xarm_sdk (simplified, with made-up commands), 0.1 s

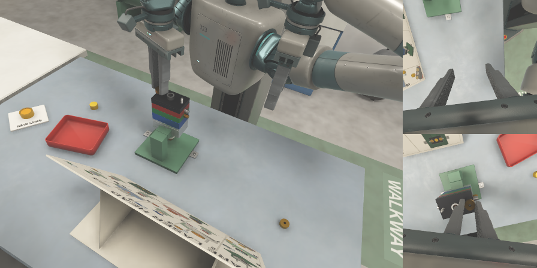R 429 64 1070, 1 0 -100, -10 -99 0, 24. L 281 316 1118, 0 0 -100, -96 -29 0, 72. Camera 791 497 1495, -54 -41 -73, -68 73 9
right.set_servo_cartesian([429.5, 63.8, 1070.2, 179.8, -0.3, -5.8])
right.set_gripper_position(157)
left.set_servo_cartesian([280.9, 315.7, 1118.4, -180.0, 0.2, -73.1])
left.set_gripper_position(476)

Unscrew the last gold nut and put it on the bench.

right.set_servo_cartesian([430.2, 63.6, 1069.2, 180.2, 0.3, 30.7])
right.set_gripper_position(1)
left.set_servo_cartesian([280.8, 315.7, 1118.4, -180.0, 0.2, -73.1])
